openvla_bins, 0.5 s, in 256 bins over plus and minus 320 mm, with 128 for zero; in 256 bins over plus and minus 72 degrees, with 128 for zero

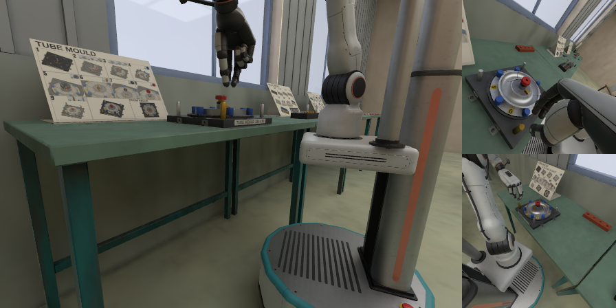R -9 -242 709, -2 97 25, 34 -22 91, 21, tips 21 44 177, 34 86 178, 9 87 179, -14 60 80, -32 59 73. Base. Camera 888, 3 -98 -21

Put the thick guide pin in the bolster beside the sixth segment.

161 107 128 125 128 130 112 128 122 128 128 134 128 128 133 128 128 127 131 128 127 131 128 128 128
